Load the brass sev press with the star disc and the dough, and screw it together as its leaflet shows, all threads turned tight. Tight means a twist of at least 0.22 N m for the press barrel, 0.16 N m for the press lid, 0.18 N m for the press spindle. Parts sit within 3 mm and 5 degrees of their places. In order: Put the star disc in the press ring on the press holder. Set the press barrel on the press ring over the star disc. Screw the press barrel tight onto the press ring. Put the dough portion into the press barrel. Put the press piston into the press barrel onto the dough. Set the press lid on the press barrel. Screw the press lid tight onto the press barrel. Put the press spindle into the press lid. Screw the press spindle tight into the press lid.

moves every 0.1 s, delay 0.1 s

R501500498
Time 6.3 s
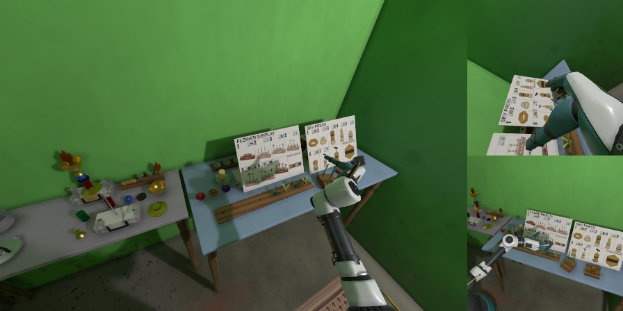C538 R608606381500515599599514498096t515488623i521606624m504606625r487607622l472604602e579628259 E497537

R502501498 E491502
E467506
E435512
E402519
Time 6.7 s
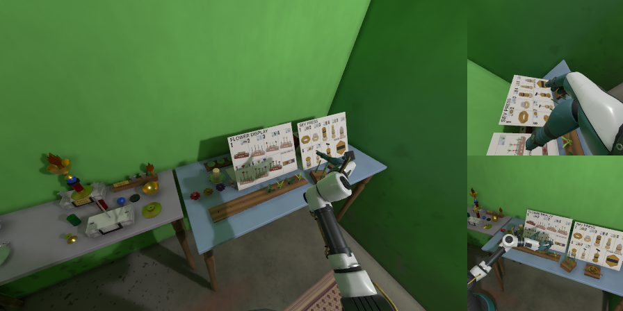C538 R596605389493515599599513505096t515488623i521606624m504606625r487607622l472604602e576628265 E493538

E379523
E367526
E372525
E391521
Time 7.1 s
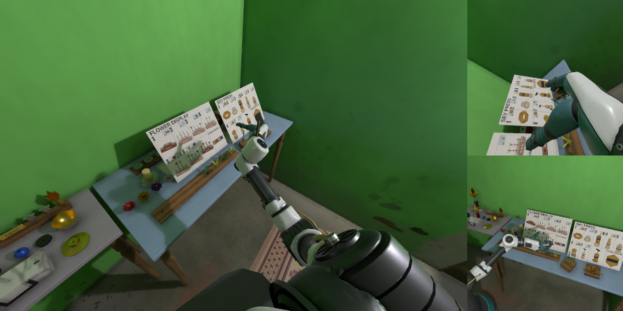C543 R520604416452515586587513547096t515488623i521606624m504606625r487607622l472604602e554626295 E468542

E422515
hold
hold
hold
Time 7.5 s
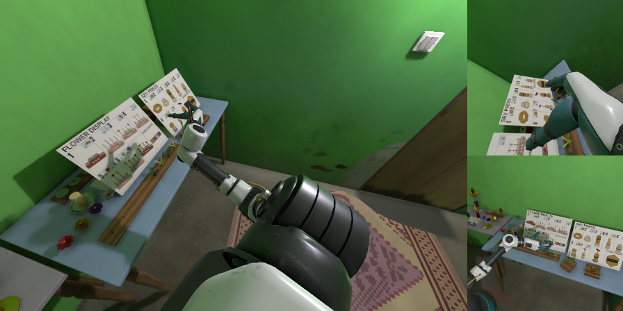C547 R447602411422515561563513577096t515488623i521606624m504606625r487607622l472604602e525625312 E445547

hold
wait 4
Ri501500500r500494501l500499500
Ri502500500m501500500r500467498l502482507
Rm502500500r502438474l505451500
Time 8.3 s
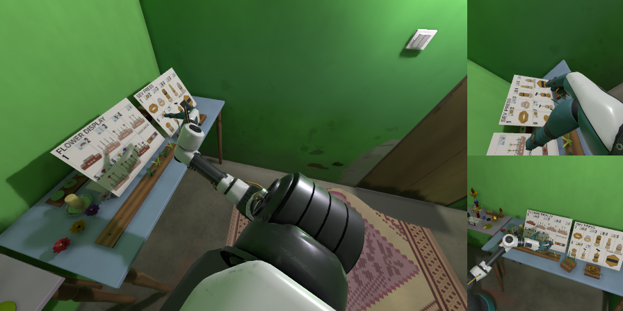C547 R443602410421515559561513578096t515488623i521606624m504606625r487605622l472604602e523625313 E444547

Rm502500500r502445453l507438474
Ri501500500r503470452l505457455
Rl503485459
Rl500500480
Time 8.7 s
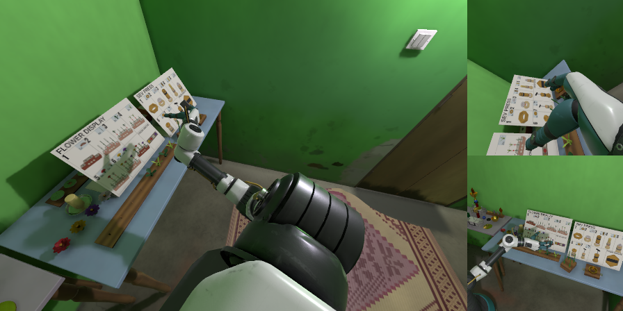C547 R443602410421515559561513578096t515488623i523606624m506606625r490542586l478544591e523625313 E444547

hold
R501501500499501497500t500510501i500486501m500489500r500501496l500500498
R496500500497503490500t500512501i500485501m500488500
R489498500493504482500t500513501i500487500m500488500
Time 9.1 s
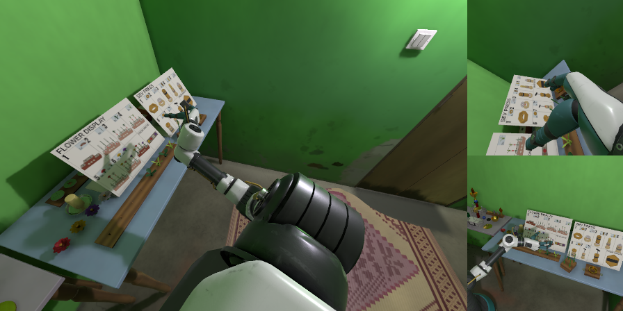C547 R443603410422517560562513578096t515490624i524602625m506604625r490540569l478539560e522625313 E444547

R482496499489505475500t500512500i500496500m500488500
R475495497485506470500t500506500i500495500m500495500
R469494495481505468500t500505500m500495500
R464492493480502468500t500503500i500498500
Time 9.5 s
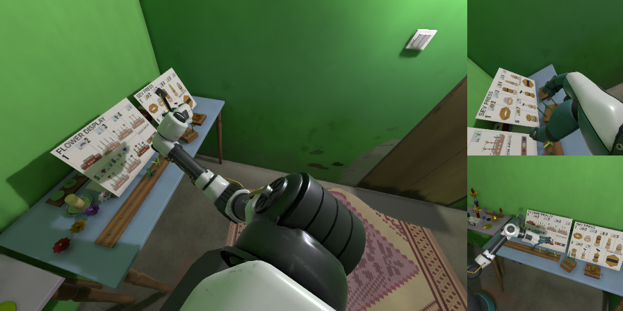C547 R437602410433542560568504573070t515505624i524589625m506589625r490540566l478539560e502620313 E444547

R462491492481499471500t501514500i500495500m500493499r500500498l501500498
R465492491483498477500t500503500i500498500m500498500r501500500l501500500
R470493491486498482500t500498500i500499500
R480495493491498488500i500502500r500500501l500500501
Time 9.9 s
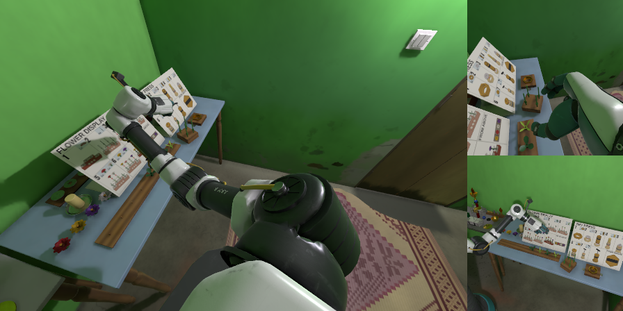C547 R421600406463582543569494572054t516514625i524583625m506583625r490540565l479539559e475601316 E444547

R491498496496498494500
hold
hold
hold
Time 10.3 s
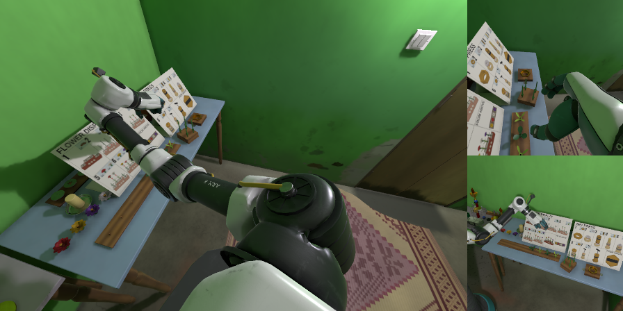C547 R415599403472589535566492575062t515509625i524585625m506585625r490540566l479539560e468592316 E444547

hold
hold
R505502501
R506502501
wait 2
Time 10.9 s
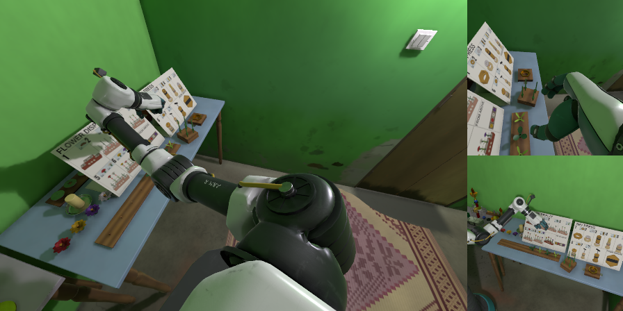C547 R416599404471589535566492575062t515509625i524585625m506585625r490540566l479539560e469592316 E444547

hold
B502497503
B507490513
B514480527
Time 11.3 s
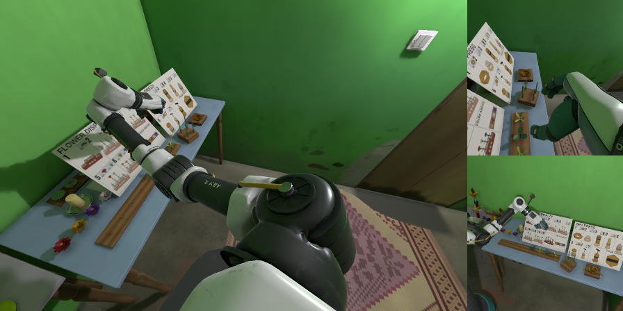C547 R416599404471589535566492575062t515509625i524585625m506585625r490540566l479539560e469593317 E444547

B522470540
B528462552
B533456561
B537452566
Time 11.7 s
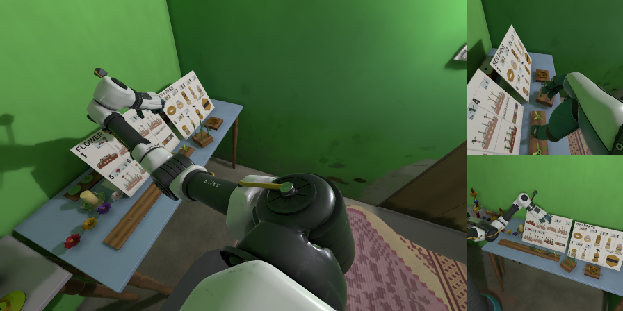C547 R414599405471589535566492575062t515509625i524585625m506585625r490540566l479539560e467591316 E444547

B540450569
B539451569
B537454564
B532459556
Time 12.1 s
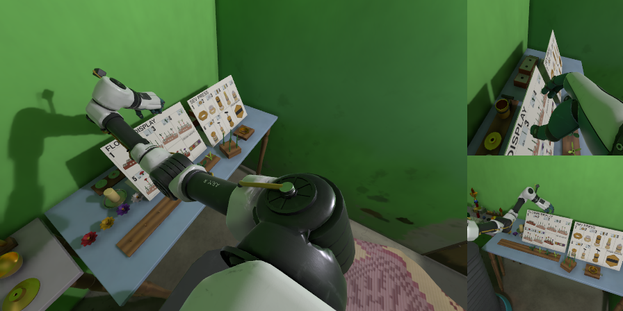C547 R414599404471589535566492575062t515508625i524585625m506585625r490540566l479539560e468591314 E444547

B526465547
B519474535
B511485521
hold
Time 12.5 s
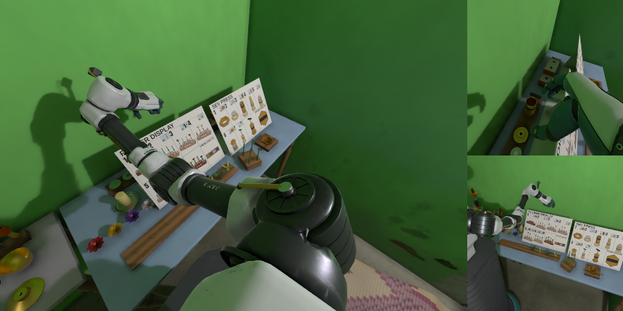C548 R415600398471589534566493575062t515508625i524585625m506585625r490540566l479539560e467592306 E444547

R503497495
hold
hold
hold
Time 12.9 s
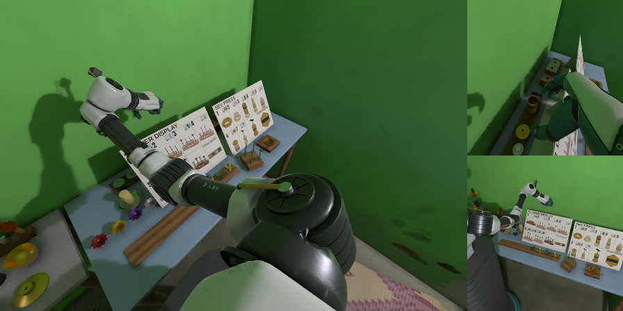C547 R415598400471589535566492575062t515508625i524585625m506585625r490540566l479539560e466593311 E444547

R501500500
hold
hold
hold
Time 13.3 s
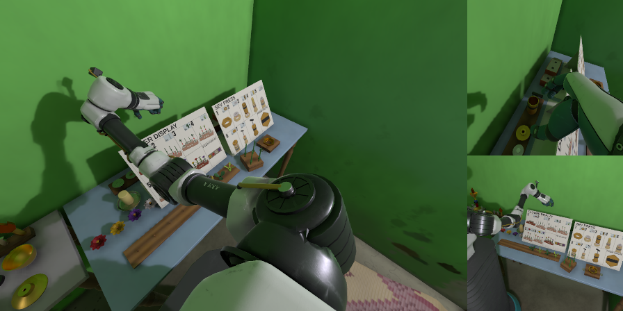C548 R415599400471589535566492575062t515508625i524585625m506585625r490540566l479539560e466592310 E444547

hold
hold
R502499498
hold
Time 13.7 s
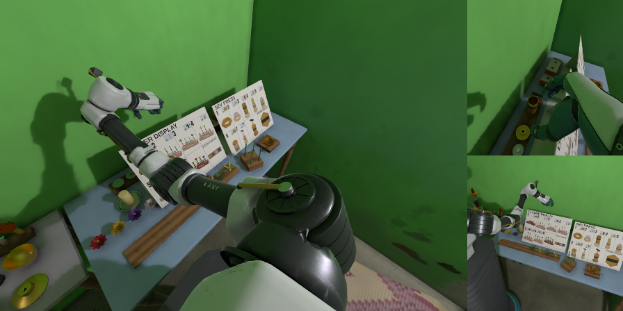C548 R415599400471589535566492575062t515508625i524585625m506585625r490540566l479539560e466592310 E444547

R502498497e494490504
Re493491505
Re492493505
Re492494506
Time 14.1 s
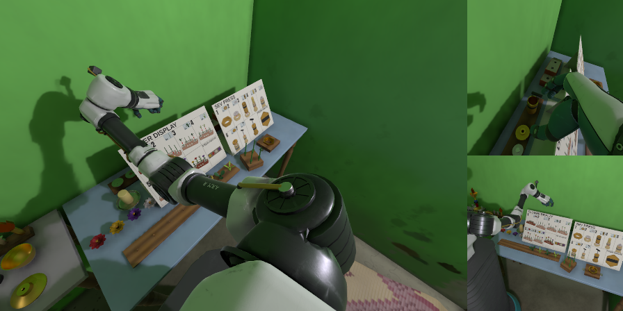C548 R415598399471589535566492575062t515508625i524585625m506585625r490540566l479539560e466592310 E444547

R501497498e492495506
Re491496506
Re491497507
Re491498507
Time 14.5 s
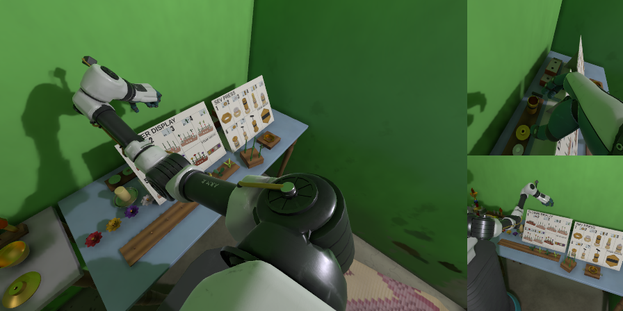C548 R416592399471589535566492575062t515508625i524585625m506585625r490540566l479539560e465589311 E444547

Re491499507
Re490500507
Re490501507
Re490501507
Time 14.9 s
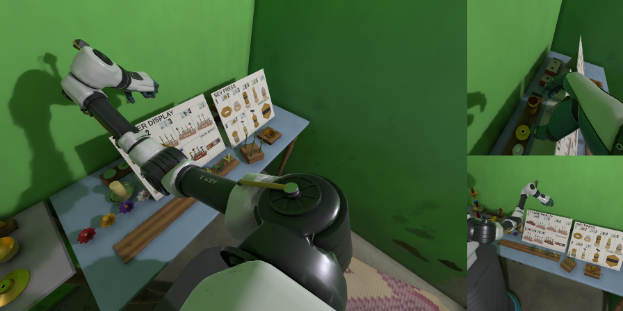C548 R417585398471589535566492575062t515508625i524585625m506585625r490540566l479539560e465586311 E444547

Re490501507
Re490501507
Re490501507
Re490501507
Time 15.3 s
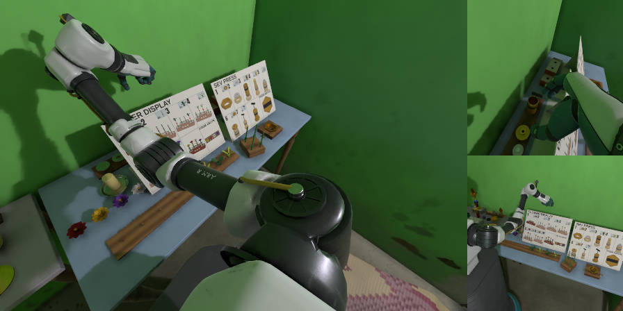C549 R420574396471589535566492575062t515508625i524585625m506585625r490540566l479539560e464580312 E444547

Re490501507
Re491502507
Re491501507
Re491502507
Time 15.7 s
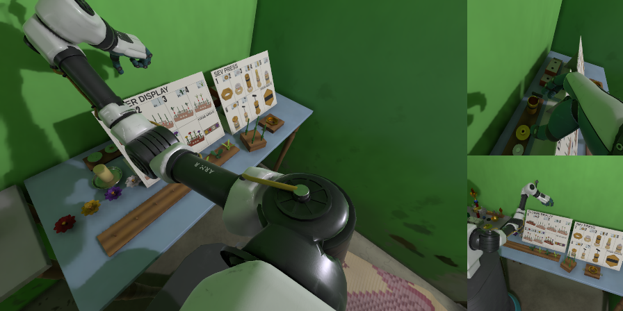C550 R423565395471589535566492574062t515508625i524585625m506585625r490540566l479539560e464575312 E444547

Re491502507
Re491502507
Re491502507
R501499498e491503507
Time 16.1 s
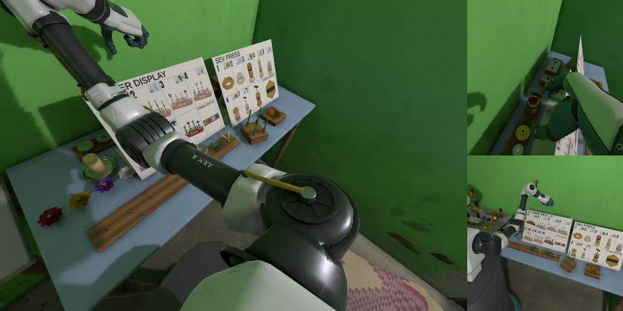C551 R427555392471589535567492574062t515508625i524585625m506585625r490540566l479539560e465569312 E444547

Re491503507
Re492502506
R501499498e494501505
Re495500504
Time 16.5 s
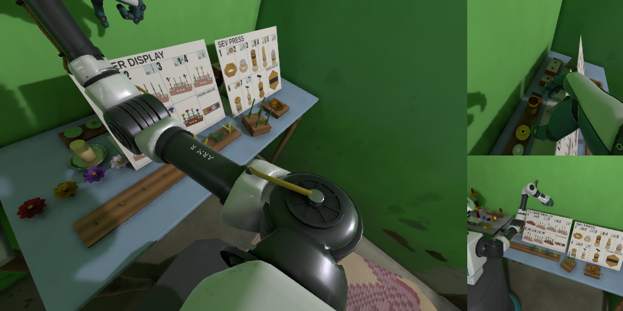C552 R431546390471589535567492574062t515508625i524585625m506585625r490540566l479539560e465563312 E444547

hold
Re497499502
R502501498
hold
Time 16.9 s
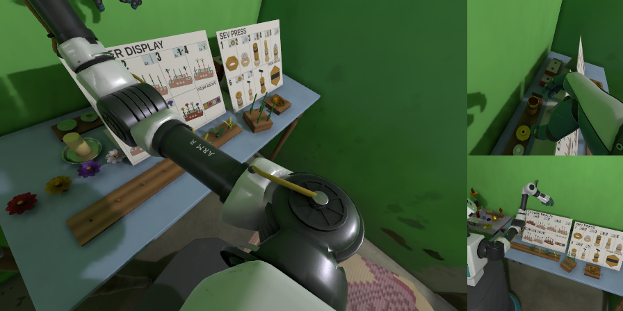C552 R434539389471589535567492574062t515508625i524585625m506585625r490540566l479539560e466558311 E444547

hold
R501500497
hold
hold
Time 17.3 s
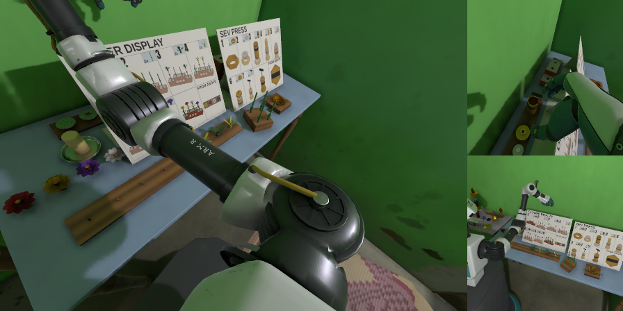C552 R434539389471589535567492574062t515508625i524585625m506585625r490540566l479539560e466559312 E444547

hold
R489507493500498499500
R477513488499495498500
R465520483499493498500
R460523480500492498500
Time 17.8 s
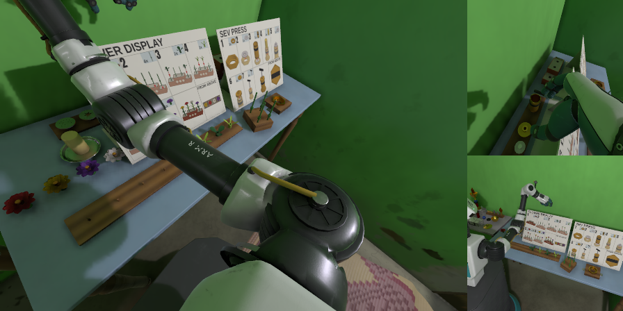C552 R429542387472590533565492576062t515508625i524585625m506585625r490540566l479539560e465559309 E444547

R456527477500490497500
R455529476499490496500
R456531475499490495500
R458533474500490493500
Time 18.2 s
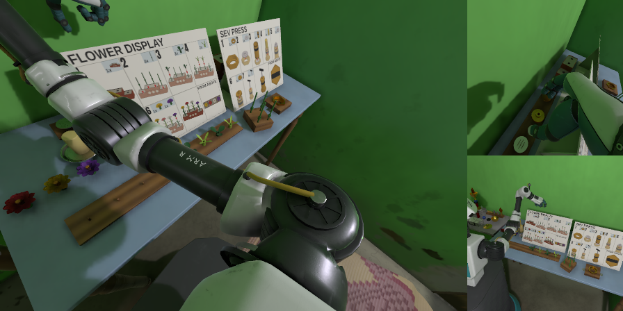C552 R412553379472591529554490584062t515508625i524585625m506585625r490540566l479539560e460562301 E444547

R461538473500489491500
R467541475499488489500
R475545479498487488500
R484548483497487487500
